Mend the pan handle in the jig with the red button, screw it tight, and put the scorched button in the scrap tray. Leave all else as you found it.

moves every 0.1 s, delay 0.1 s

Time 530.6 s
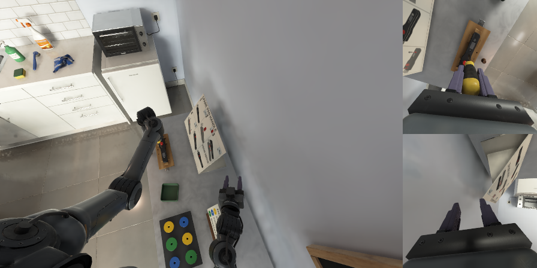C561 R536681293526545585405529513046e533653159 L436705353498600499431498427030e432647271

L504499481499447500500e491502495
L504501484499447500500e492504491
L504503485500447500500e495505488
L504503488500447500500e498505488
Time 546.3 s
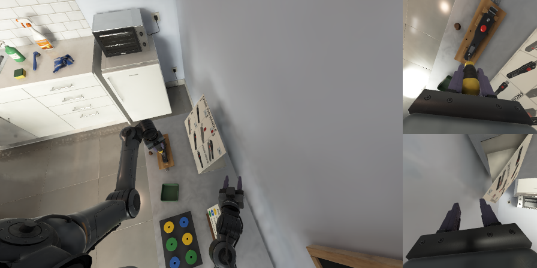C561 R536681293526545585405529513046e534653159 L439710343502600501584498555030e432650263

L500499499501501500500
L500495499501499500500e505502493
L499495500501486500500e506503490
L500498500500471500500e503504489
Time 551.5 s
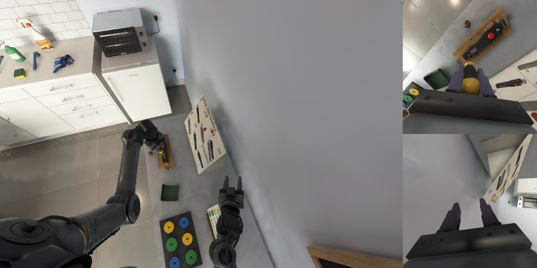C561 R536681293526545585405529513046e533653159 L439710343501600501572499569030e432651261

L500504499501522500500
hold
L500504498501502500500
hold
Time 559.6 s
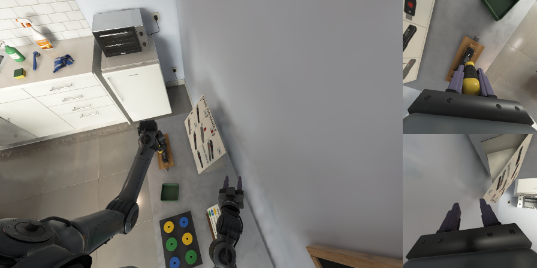C561 R536682293526545585405529513046e533653159 L439709343500600498438498422030e431653255

L500499500500443500500
L499500500500443500500
L500500500500443500500
L500500501500444500500
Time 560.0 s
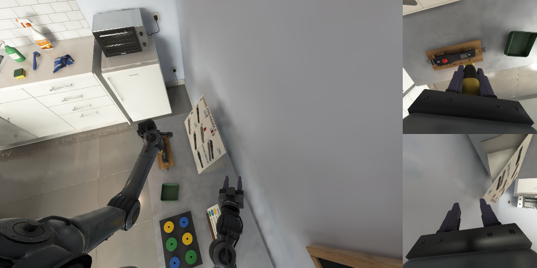C561 R536682293526545585405529513046e533653159 L439709343502600499510498400030e432652258

L500500500499452500500
L500500500499464500500
L500505500500480501500e505500501
L500509500500495501500e508501497
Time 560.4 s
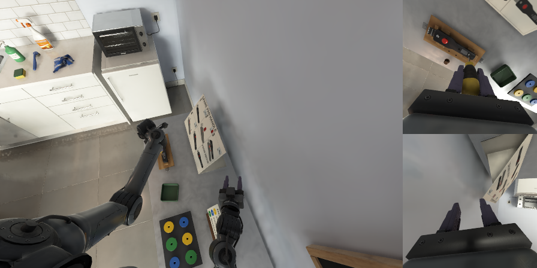C561 R536682293526545585405529513046e533653159 L439710343502600500569498427030e434651261

L500507499500512500500e504502496
L499506498500526500500e502503493
L500506498501539500500e500504490
L500505498500548500500
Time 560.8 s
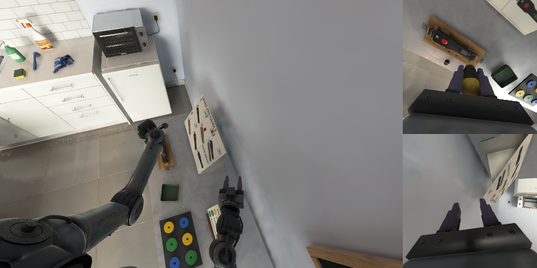C561 R536681293526545585405529513046e533653159 L439710343503600499549498413030e434651259

L500505498500552500500
L500505498500552501500
L500505498501552501500
L499505498501553500500
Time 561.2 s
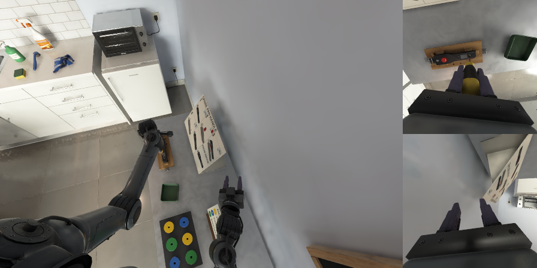C561 R536681293526545585405529513046e534653159 L440710343501600497475498403030e432652256

L499505498501553501500
L499505498501553501500
L499506498501553501500
L499506498501551501500
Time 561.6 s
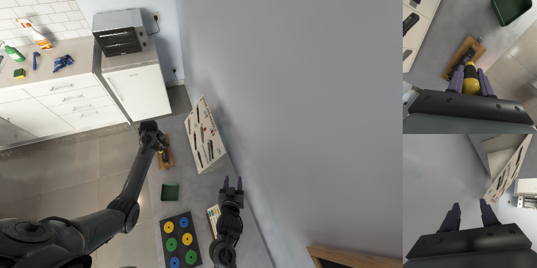C561 R536681293526545585405529513046e533653159 L439710343499600498410499457030e432653254

L499506498500544501500
L499505498500535501500
L499505498500521501500
hold
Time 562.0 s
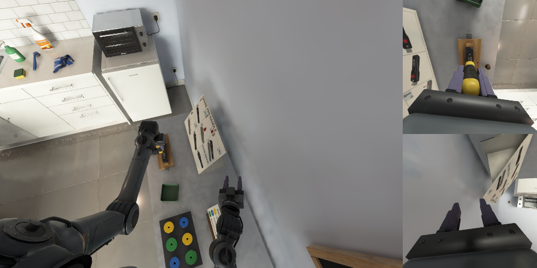C561 R536681293526545585405529513046e533653159 L439710343498600499400498503030e431653253

hold
L499503498501494500500
L499501498501486500500
L499498498501489500500
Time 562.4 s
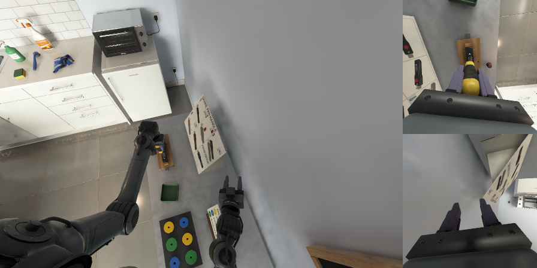C561 R536681293526545585405529513046e533653159 L439710343499600500400499493030e431653253

L500494499
L500489500
L500486500
L499484500
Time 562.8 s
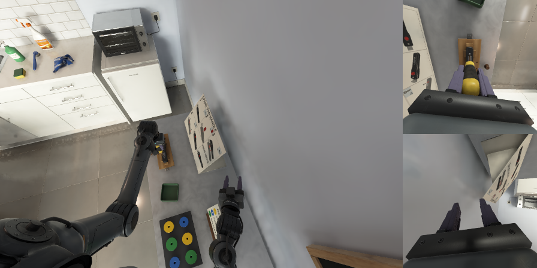C561 R536681293526545585405529513046e533653159 L439707343499600500401499490030e431653252

L499483500
L500484501
L500487500
L500492500
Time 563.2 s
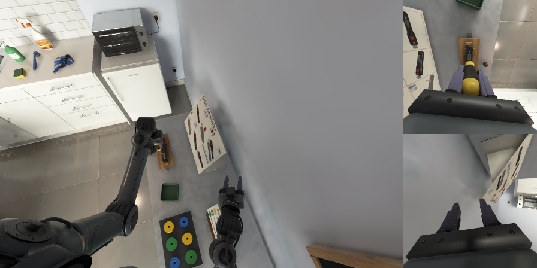C561 R536681293526545585405529513046e533653159 L439699343499600501400499490030e431653253

hold
hold
hold
B500500502
B500500506
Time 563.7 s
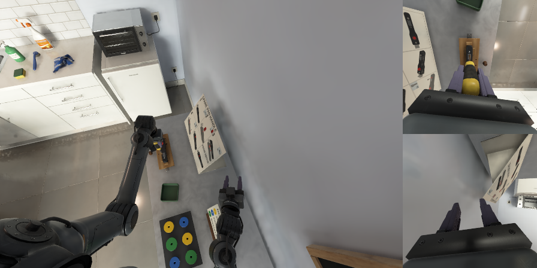C561 R536681293525545585405529513046e534653159 L439699343499600500401499490030e431653253

B500500512
L500500500 B500500518
B500501525
B500501531
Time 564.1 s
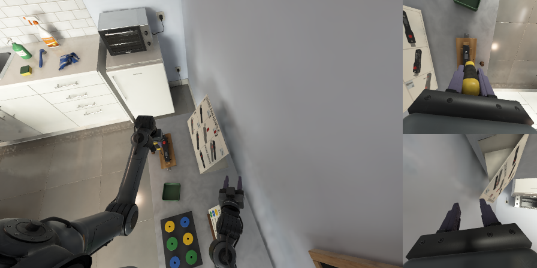C560 R532678302522545586405529509046e535650168 L433696348499600500401499486030e428650258

B500501537
B500501543
B500501548
B500501553
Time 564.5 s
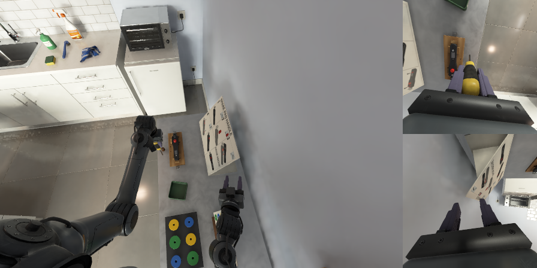C560 R529681296519545587404529506046e536653162 L429699339499600500401499483030e427653249

B500501558
B500501563
B500501566
B500501570
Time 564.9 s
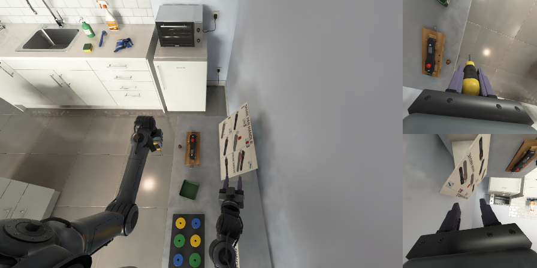C560 R536678301521545587405529508046e542650168 L437695345499600500401499485030e432650254

B500501574
B500501577
B500501579
B500501581
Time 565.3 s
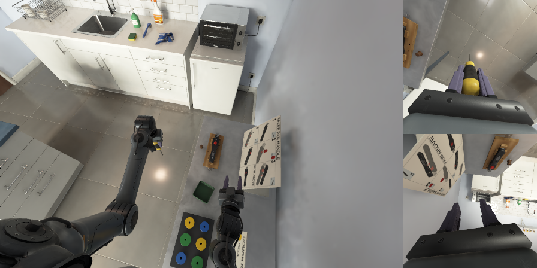C560 R535676299521545587405529508046e541648167 L435694343499600500401499484030e431648251

B500502582
B500502583
B500502584
B500501585
